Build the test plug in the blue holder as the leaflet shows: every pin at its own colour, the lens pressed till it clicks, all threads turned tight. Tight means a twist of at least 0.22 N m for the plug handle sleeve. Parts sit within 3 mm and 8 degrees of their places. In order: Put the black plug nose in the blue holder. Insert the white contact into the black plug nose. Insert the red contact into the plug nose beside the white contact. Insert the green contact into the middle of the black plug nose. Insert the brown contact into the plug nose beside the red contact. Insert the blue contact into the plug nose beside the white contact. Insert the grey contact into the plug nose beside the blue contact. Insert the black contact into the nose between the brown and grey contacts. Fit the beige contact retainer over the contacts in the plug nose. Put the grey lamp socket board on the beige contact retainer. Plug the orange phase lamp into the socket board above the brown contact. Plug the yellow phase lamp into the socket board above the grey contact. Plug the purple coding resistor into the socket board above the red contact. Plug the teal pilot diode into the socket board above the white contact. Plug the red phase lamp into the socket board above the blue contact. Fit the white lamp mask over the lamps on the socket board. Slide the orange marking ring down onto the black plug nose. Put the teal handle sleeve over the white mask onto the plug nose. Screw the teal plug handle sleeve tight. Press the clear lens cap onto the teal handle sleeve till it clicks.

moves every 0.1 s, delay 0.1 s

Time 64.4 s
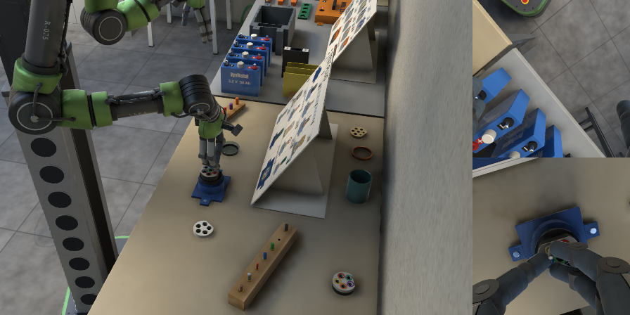C539 R489715506502599488459490409000t500490645i512508647m488506645e399648473 L470689646500600500444500583126t500575645i512426647m488426647e411653583

Rm500508501
hold
hold
Rm500502500
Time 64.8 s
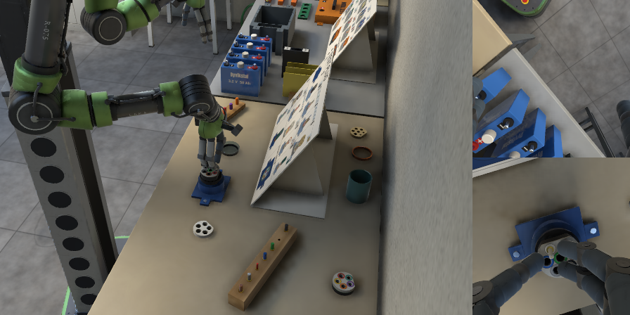C539 R489715506502599488459490409013t500484645i512515647m488514646e399648473 L470689646500600500444500583126t500575645i512426647m488426647e411653583

R499494499
R500484499
R502478490
R508478476
R514484458
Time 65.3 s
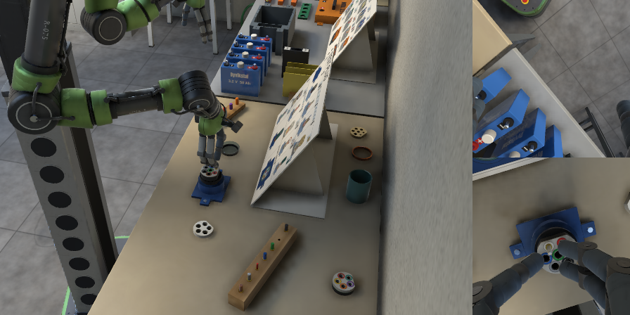C539 R490711506503599489459491409014t500484645i512515647m488515646e398647473 L470689646500600500444500583126t500575645i512426647m488426647e411653583

R520491441500500501500
R523498430
R525503425
R525506423
